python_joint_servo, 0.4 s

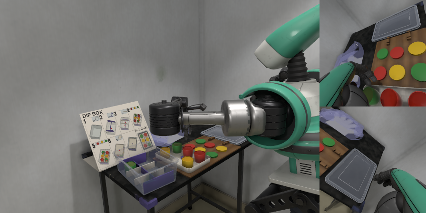R joints -31 57 64 140 74 -85 18, 353 -385 999, 1 0 -100, 100 1 1, 96, tips 15 -12 123, 21 106 124, 4 106 125, -13 107 122, -28 104 102. L joints 99 47 -95 106 86 -49 4, 515 59 918, 0 0 -100, -57 82 0, 53, tips 15 -12 125, 24 -80 126, 7 -81 125, -10 -40 66, -22 -39 59. Torso joints 224. Base. Camera -221 845 1341, 74 -62 -24, -65 -76 -5
right.servo_j([-0.549, 0.993, 1.115, 2.440, 1.291, -1.489, 0.322])
right.gripper.move(0.096)
right.move_thumb(0.015, -0.012, 0.123)
right.move_index(0.021, 0.106, 0.124)
right.move_middle(0.004, 0.106, 0.125)
right.move_ring(-0.013, 0.107, 0.122)
right.move_little(-0.028, 0.104, 0.102)
left.servo_j([1.730, 0.826, -1.663, 1.848, 1.508, -0.847, 0.078])
left.gripper.move(0.053)
left.move_thumb(0.015, -0.012, 0.125)
left.move_index(0.024, -0.080, 0.126)
left.move_middle(0.007, -0.081, 0.125)
left.move_ring(-0.010, -0.040, 0.066)
left.move_little(-0.022, -0.039, 0.059)
torso.move(0.224)
base.move(0.000, 0.000, 0.000)

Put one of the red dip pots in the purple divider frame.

right.servo_j([-0.549, 0.992, 1.115, 2.440, 1.291, -1.489, 0.321])
left.servo_j([1.636, 0.809, -1.710, 1.816, 1.417, -0.753, 0.082])
left.gripper.move(0.063)
left.move_thumb(0.015, -0.008, 0.125)
left.move_index(0.024, -0.086, 0.126)
left.move_middle(0.007, -0.087, 0.125)
left.move_little(-0.021, -0.039, 0.059)
